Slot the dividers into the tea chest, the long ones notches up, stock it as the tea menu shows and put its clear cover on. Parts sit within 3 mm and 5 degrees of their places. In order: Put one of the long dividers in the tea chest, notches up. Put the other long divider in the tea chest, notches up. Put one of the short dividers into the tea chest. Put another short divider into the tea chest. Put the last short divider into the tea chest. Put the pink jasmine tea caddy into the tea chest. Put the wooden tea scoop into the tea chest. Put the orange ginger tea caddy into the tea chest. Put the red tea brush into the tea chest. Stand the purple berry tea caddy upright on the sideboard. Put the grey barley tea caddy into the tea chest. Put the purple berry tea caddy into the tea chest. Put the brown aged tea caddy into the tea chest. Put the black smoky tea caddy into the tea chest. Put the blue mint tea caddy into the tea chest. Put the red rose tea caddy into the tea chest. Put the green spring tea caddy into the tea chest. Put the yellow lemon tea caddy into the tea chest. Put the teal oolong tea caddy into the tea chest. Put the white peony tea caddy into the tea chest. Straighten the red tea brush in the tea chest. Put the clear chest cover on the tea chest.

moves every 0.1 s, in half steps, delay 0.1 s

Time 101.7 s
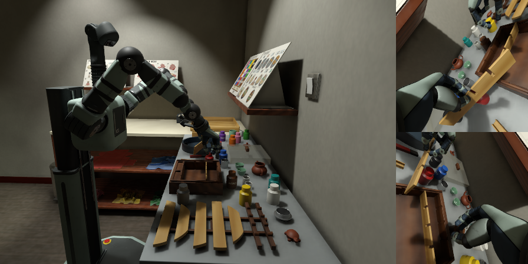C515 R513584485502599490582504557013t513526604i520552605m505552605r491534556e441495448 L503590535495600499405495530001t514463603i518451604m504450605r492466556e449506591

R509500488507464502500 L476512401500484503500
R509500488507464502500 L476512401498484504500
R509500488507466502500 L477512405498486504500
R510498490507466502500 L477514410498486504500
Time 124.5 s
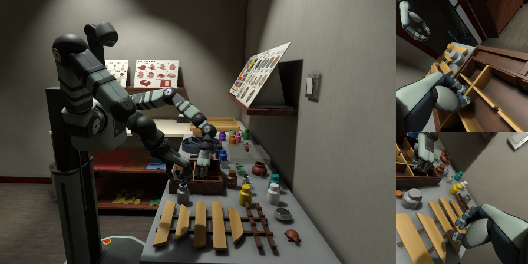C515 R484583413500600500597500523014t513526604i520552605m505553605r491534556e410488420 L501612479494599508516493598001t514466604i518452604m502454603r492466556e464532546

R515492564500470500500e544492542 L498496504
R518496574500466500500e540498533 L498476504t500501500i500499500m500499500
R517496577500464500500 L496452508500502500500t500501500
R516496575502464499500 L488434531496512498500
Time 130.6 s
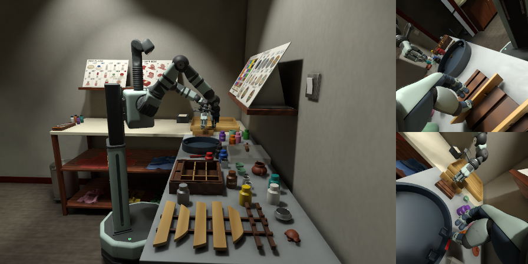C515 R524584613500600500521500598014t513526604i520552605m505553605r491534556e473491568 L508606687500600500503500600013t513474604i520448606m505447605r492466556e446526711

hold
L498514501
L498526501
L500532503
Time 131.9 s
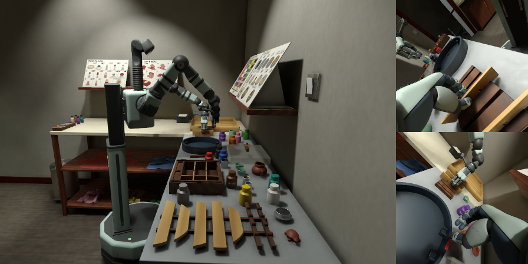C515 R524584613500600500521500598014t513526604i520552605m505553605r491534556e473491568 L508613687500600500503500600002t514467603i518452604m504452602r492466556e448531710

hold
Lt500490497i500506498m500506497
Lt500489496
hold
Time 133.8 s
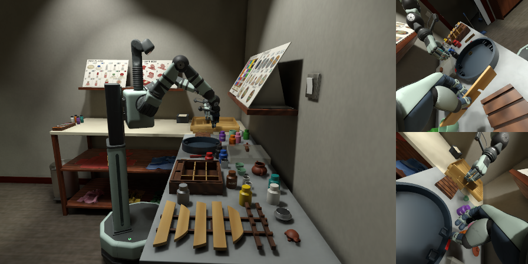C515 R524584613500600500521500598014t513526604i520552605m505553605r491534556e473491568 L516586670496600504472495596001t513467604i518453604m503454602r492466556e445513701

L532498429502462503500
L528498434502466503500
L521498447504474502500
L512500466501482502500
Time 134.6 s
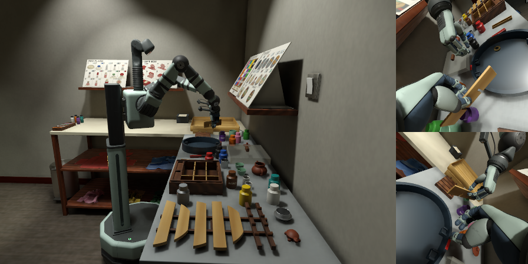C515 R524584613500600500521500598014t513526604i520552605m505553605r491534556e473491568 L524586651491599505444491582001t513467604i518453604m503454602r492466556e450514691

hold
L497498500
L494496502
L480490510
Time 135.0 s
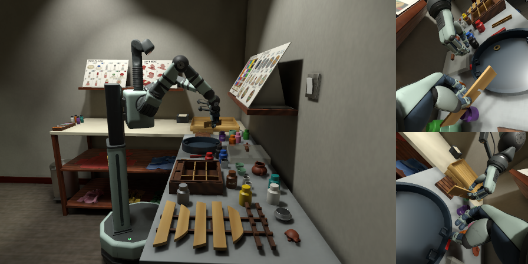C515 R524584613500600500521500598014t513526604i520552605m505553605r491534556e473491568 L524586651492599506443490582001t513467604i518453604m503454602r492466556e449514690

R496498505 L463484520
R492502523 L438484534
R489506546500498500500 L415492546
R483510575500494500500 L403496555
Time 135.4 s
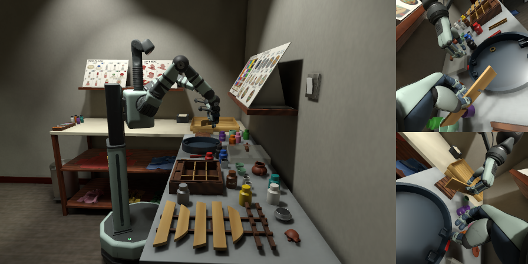C515 R523585616500600500521500598014t513526604i520552605m505553605r491534556e474492570 L515584657492599506443490582001t513467604i518453604m503454602r492466556e441506699

R480514597500494500500 L400498557
R480518607500494500500 L400498557
R480518607502494499500 L399500555
R480518607502494499500 L398500554e420486557
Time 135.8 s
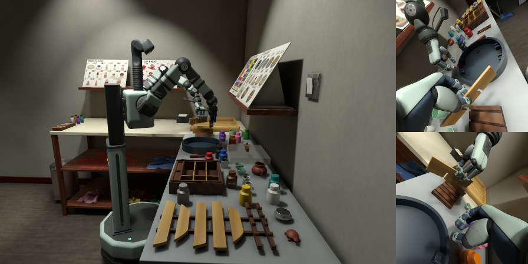C515 R520588636500600499516501599014t513526604i520552605m505553605r491534556e477495584 L494584669492600506443491582000t513467604i518453604m503454602r492466556e424498712

R479516606500494500500 L398498554
R479518606500494500500 L401498554
R479518606502494499500 L402500553
R480518607502494499500 L405502551
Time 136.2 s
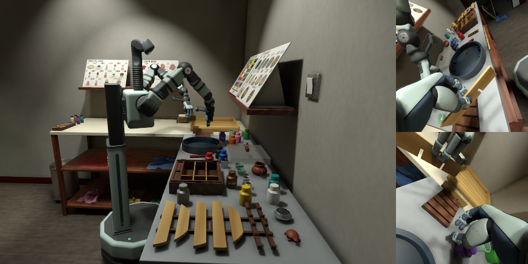C515 R516592660500600499512501599014t513526604i520552605m505553605r491534556e478501599 L472584681492600506443491582000t513467604i518453604m503454602r492466556e403497722

R481516604502494499500 L412504546
R482516603502494499500 L432510533
R482518603503492500500 L456514521
R483520598 L480508510
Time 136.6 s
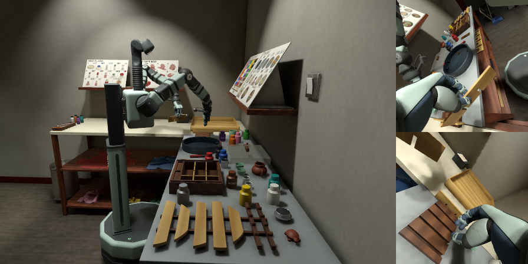C515 R512596683500600500507500600014t513526604i520552605m505553605r491534556e478512613 L456586690492600505443491582000t513467604i518453604m503454602r492466556e388500728

R485520586502494499500
R488520564e505558536
R489520543e507548522
R494512519
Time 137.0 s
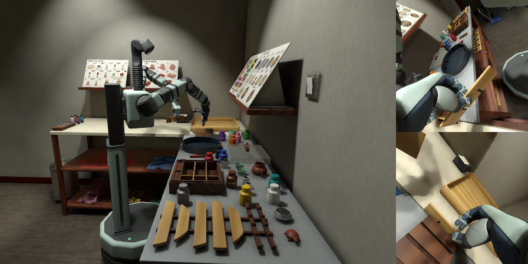C515 R510601700500600500503500600014t513526604i520552605m505553605r491534556e478523621 L454586691492600506443491582000t513467604i518453604m503454602r492466556e388500728

hold
hold
hold
hold
hold
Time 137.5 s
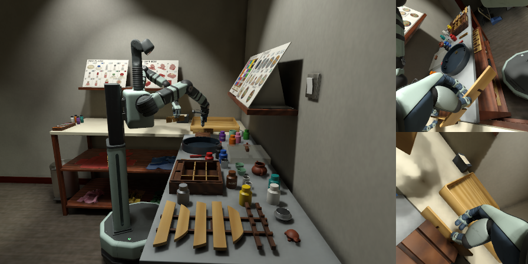C515 R509602702500600500504500600014t513526604i520552605m505553605r491534556e478524622 L454586691492599506443491582000t513467604i518453604m503454602r492466556e388500728

R501498494
hold
hold
hold
R500512497500498500500 L499490496500498500500
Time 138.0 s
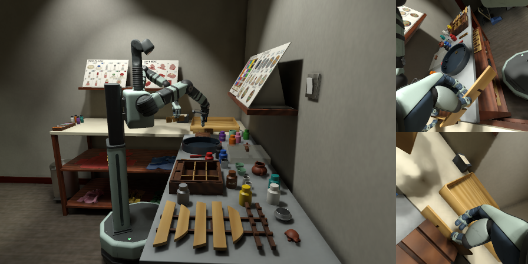C515 R510602702500600500504500600014t513526604i520552605m505553605r491534556e478524621 L454586691492599506443491582000t513467604i518453604m503454602r492466556e388500728

R502528499 L501484492500496500500
R502536499 L503494490500494500500
R502534499500498500500 L503510490500494500500
R499522498 L501512492500496500500
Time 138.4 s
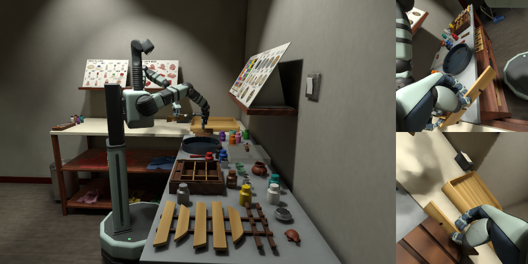C515 R510609702500600500502500600014t513526604i520552605m505553605r491534556e480529623 L455586689491599505440491580000t513467604i518453604m503454602r492466556e388499727

L499504496
hold
hold
hold
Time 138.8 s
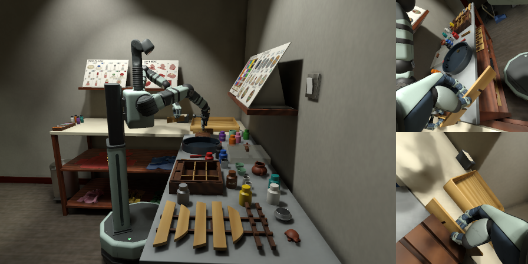C515 R510610702500600500502500600014t513526604i520552605m505553605r491534556e480530623 L455586689491599505440491579000t513467604i518453604m503454602r492466556e388499727

hold
L500498497
hold
L499498496
hold
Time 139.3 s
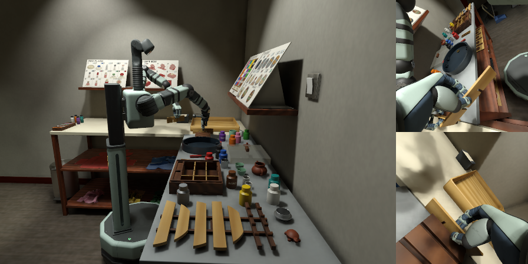C515 R510610702500600500502500600014t513526604i520552605m505553605r491534556e480530623 L455586689491599505440491579000t513467604i518453604m503454602r492466556e388499727

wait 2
Rt500507499i498494498m499494497
Rt500508499
Rt501508499i498494498m499494497
Rt501508499i499494498m499494497
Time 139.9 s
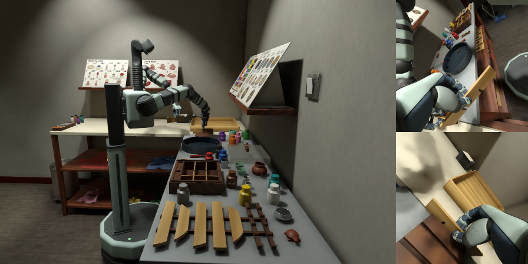C515 R510610702500600500502500600003t513532603i518547604m504548603r491534556e480530623 L455586689491599505440491579000t513467604i518453604m503454602r492466556e389499727

Rt501509498
Rt501511497i500494498m500494497
Rt501512496
hold
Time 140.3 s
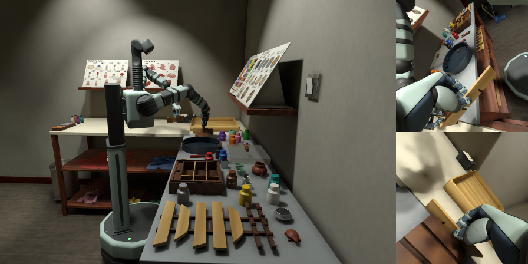C515 R510610702500600500502500600000t513533604i518546604m503546602r491534556e480530623 L455586689491599505440491579000t513467604i518453604m503454602r492466556e389499727

hold
R499480498
R499458498
R500438497
R499428496
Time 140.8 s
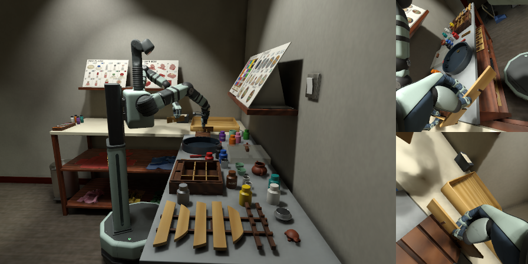C515 R510603702500600500502500600000t513533604i518546604m503545602r491534556e479525622 L455586689491599505440491579000t513467604i518453604m503454602r492466556e389499727

R501422492500498500500
R502424483498492501500
R505434464498482501500
R509450446497474502500
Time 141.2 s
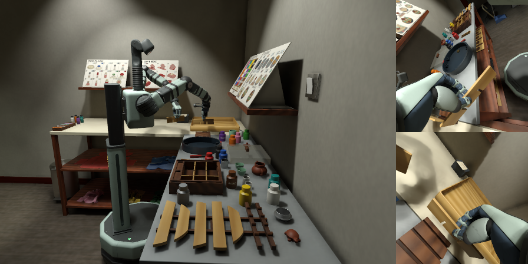C515 R511587698500600499495501600000t513533604i518546604m503545602r491534556e478517617 L455586689491599505440491579000t513467604i518453604m503454602r492466556e389499727

R513472433497468502500
R513490428497466502500
R512496429497464502500
R510498430496464501500
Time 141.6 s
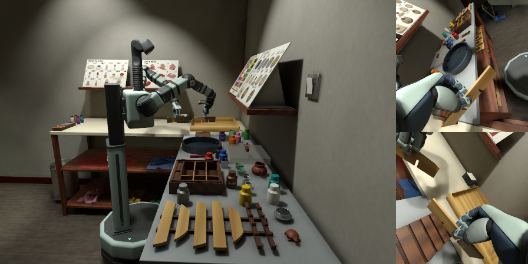C515 R513584686499600497474503597000t513533604i518546604m503545602r491534556e482515611 L455586689491599505440491579000t513467604i518453604m503454602r492466556e389499727

R510500430497464500500
R511500427497466500500
R512500429496466501500
R510498433496468501500
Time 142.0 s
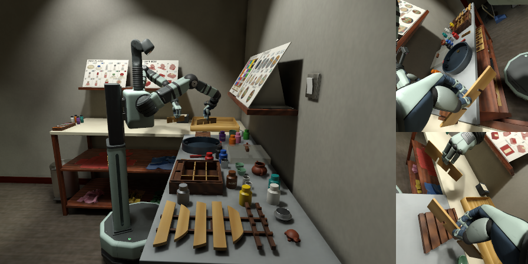C515 R517584669501600493447506584000t513533604i518546604m503545602r491534556e487516602 L455586689491599505440491579000t513467604i518453604m503454602r492466556e388499727

R506498448497476500500
R503498468499484498500
R501498484
hold
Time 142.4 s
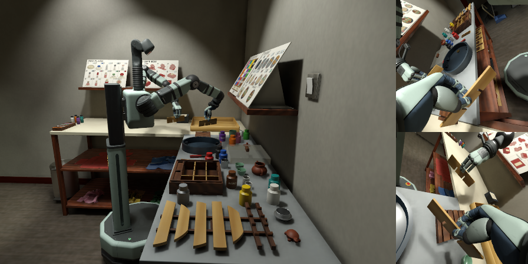C515 R518584661502600492436508577000t513533604i518546604m503545602r491534556e488516600 L455586689491599505440491579000t513467604i518453604m503454602r492466556e388499727

R498498497500500500500
hold
B500500499
B499497491
B498492477
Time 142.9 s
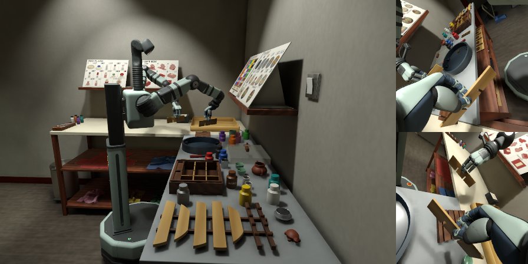C515 R518584660502600491437508577000t513533604i518546604m503545602r491534556e488516598 L456586688492600505441491580000t513467604i518453604m503454602r492466556e390499727

L501498494 B497487461
B495483447
B494480437
B494478431
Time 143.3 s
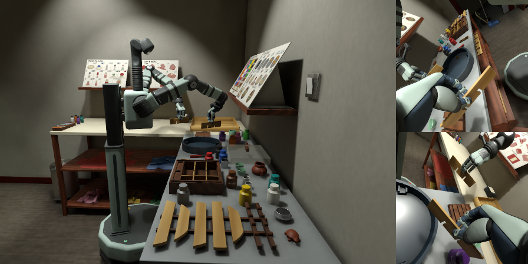C515 R524584633500600492449508586000t513533604i518546604m503545602r491534556e485516577 L467586670492599507453490588000t513467604i518453604m503454602r492466556e407499719

B494478430
B493480434
B494482442
B496485453
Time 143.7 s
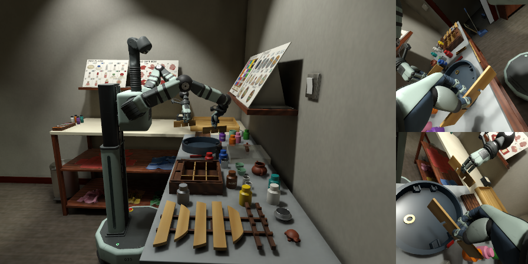C515 R525584597499600492467507594000t513533604i518546604m503545602r491534556e476516550 L476586645494599508471490595000t513467604i518453604m503454602r492466556e427499705

B497489467
B498495483
B500497490
B502495482
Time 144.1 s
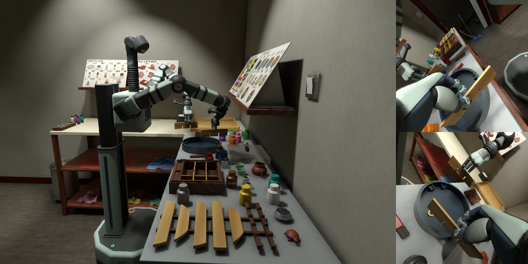C515 R524584585498600492473507596000t513533604i518546604m503545602r491534556e472516541 L478586636494599509478490597000t513467604i518453604m503454602r492466556e433499698

B502490467
B502484452
R498500487 B503480440
B503478433
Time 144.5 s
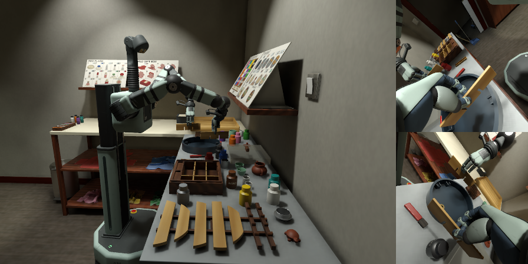C515 R522584561497600492486508599000t513533604i518546604m503545602r491534556e465516524 L484586618495599509491491599000t513467604i518453604m503454602r492466556e448499685

B503478430
L496500505500500500500 B503478432
B502480437
B502483447
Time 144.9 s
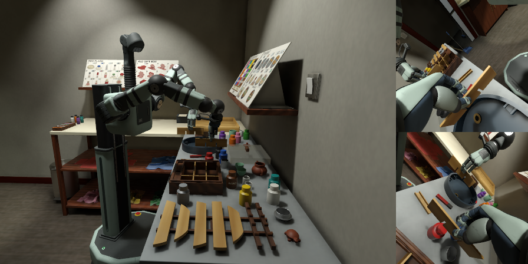C515 R513584526496600493506508600000t513533604i518546604m503545602r491534556e449516502 L487587589497599510511490599000t513467604i518453604m503454602r492466556e464499663

B502487460
B501492476
hold
L499498506
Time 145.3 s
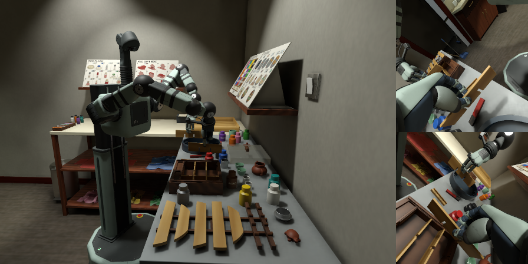C515 R507584512495600494515507599000t513533604i518546604m503545602r491534556e441516493 L486586577498599511519490598000t513467604i518453604m503454602r492466556e470499653

hold
hold
hold
hold
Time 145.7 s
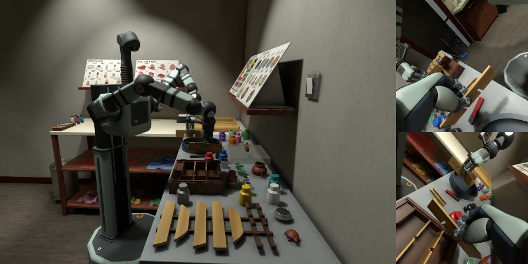C515 R507584513495600493514508599000t513533604i518546604m503545602r491534556e442516494 L486586578498599510519490598000t513467604i518453604m503454602r492466556e470499653

hold
hold
R497478500 L501500482
R497456500 L505504456500498500500
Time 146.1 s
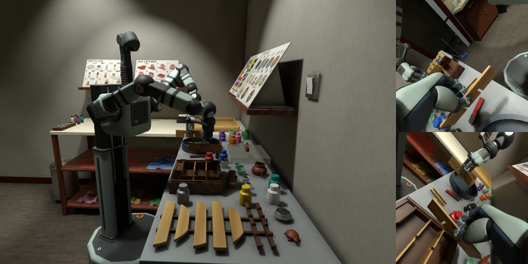C515 R507582513495600493514508599000t513533604i518546604m503545602r491534556e441516493 L486586577498599510519490598000t514467604i518453604m503454602r492466556e471499652

R498438497 L511508427
R495428494 L515510406500496500500
R491424482500506500500 L515510396500496500500
R482428466500512500500 L514510395500496500500
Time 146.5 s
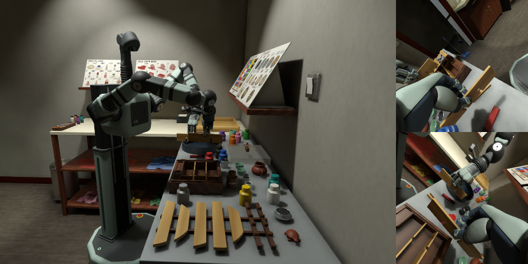C515 R507568511495600493516508598000t513533604i518546604m503545602r491534556e438511492 L490589558497599511516490598000t514467604i518453604m503454602r492466556e479497633

R467446442500522500500 L514510395500496500500
R457468422500528500500 L513512398
R452486409500532500500 L514512395499496498500
R451496404500534500500 L515510396499496498500
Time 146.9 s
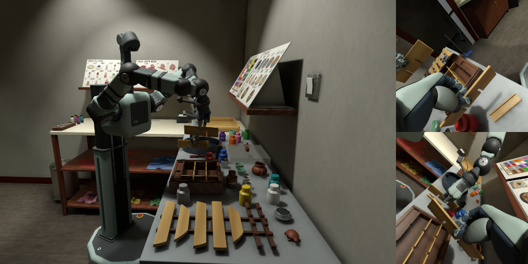C515 R499560496494600494535507593000t513533604i518546604m503545602r491534556e427503486 L493592536497599511514489598000t514467604i518453604m503454602r492466556e484501611

R451500404498536501500 L516510398500496500500
R452498406498536501500 L517512400500496500500
R453498407498536501500 L517512400499496498500
R453500407500534500500 L517512402499496498500
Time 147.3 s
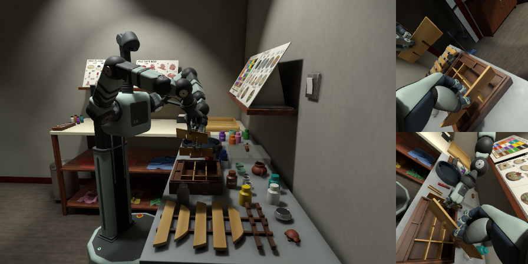C515 R489560475492600496559508580000t513533604i518546604m503545602r491534556e415498480 L497595513497599512511489599000t514467604i518453604m503454602r492466556e484508592

R454500412500532500500 L516512408500496500500
R457504419498530501500 L514514415
R471508444498522501500 L511516437499498498500
R484510472498512501500 L508518461
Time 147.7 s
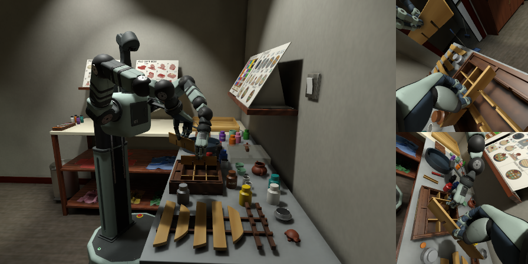C515 R480562458492600498575507566000t513533604i518546604m503545602r491534556e408498476 L500598494496599512510488599000t514467604i518453604m503454602r492466556e481519576

R494506492 L505510484
hold
hold
R497498502
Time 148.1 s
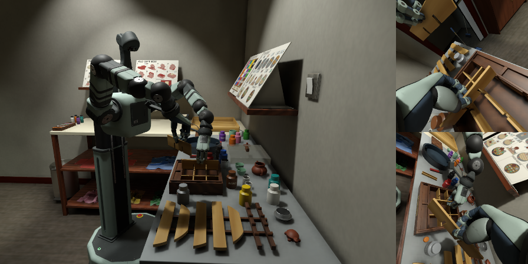C515 R480563456491600498576508565000t513533604i518546604m503545602r491534556e408498475 L501600492497599512509489599000t514467604i518453604m503454602r492466556e481522573

hold
hold
R499500506 L501498504
R499498508 L500498507
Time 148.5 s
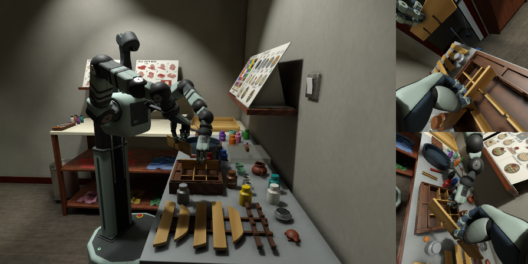C515 R479563456491600498576508565000t513533604i518546604m503545602r491534556e408498475 L501600492497599512509489599000t514467604i518453604m503454602r492466556e481522573

R499498508 L500498507
R499498506
hold
hold
L497500502
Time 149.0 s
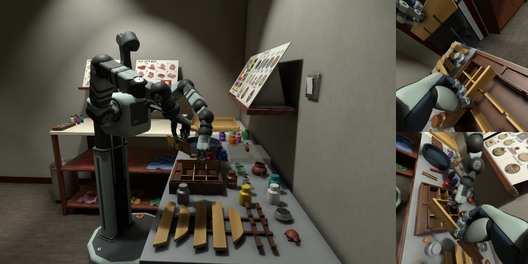C515 R480563457491600498576508565000t513533604i518546604m503545602r491534556e408498475 L501600492497599512509489599000t514467604i518453604m503454602r492466556e481522574

L498506501503500500500
L498510501
L498510501504502502500
L500506503
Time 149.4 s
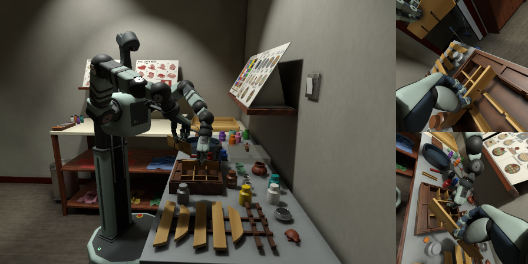C515 R480563457491600498576508565000t513533604i518546604m503545602r491534556e408498475 L501601492496599514510487599000t514467604i518453604m503454602r492466556e480524572

L498506504502500499500
L498506504
L498508504
L500510503
